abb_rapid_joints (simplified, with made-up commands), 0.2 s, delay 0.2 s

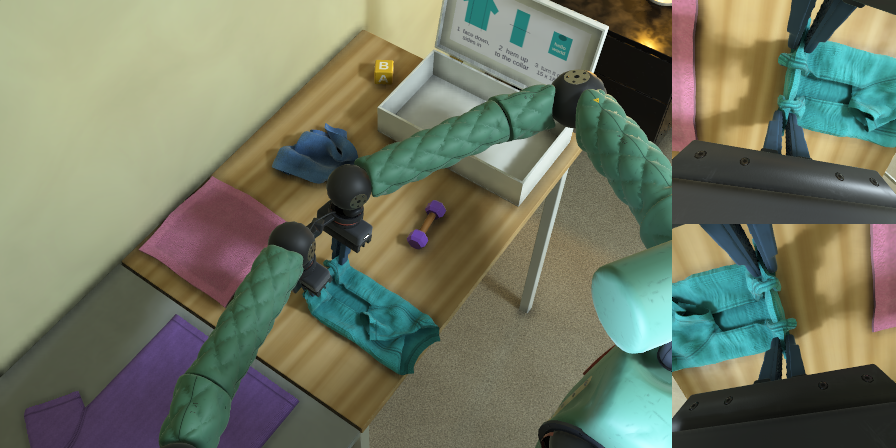R joints 74 38 -85 106 79 -79 -24, 739 -65 62, 1 17 -99, 100 3 2, 7. L joints 81 36 -94 106 82 -73 -17, 734 34 64, 2 -18 -98, -100 -4 -2, 7. Torso joints 645. Base. Camera 0 697 1670, 41 -41 -81, -75 -66 -4
T_ROB_R: MoveAbsJ [74.4,38.2,-85.5,106.2,79.3,-78.8,-24.5], v10, fine, tool0;
T_ROB_R: g_MoveTo 7.3;
T_ROB_L: MoveAbsJ [81.0,35.7,-93.8,106.2,81.9,-73.0,-17.0], v10, fine, tool0;
T_ROB_L: g_MoveTo 7.0;
Set_torso [644.8];
Set_base [0.0,0.0,0.0];

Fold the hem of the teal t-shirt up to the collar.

T_ROB_R: MoveAbsJ [75.7,40.3,-84.8,112.6,78.2,-79.8,-20.5], v150, fine, tool0;
T_ROB_R: g_MoveTo 7.2;
T_ROB_L: MoveAbsJ [83.2,37.4,-93.8,112.5,80.0,-74.0,-12.1], v150, fine, tool0;
T_ROB_L: g_MoveTo 7.3;
Set_torso [643.8];
Set_base [0.1,0.0,0.0];
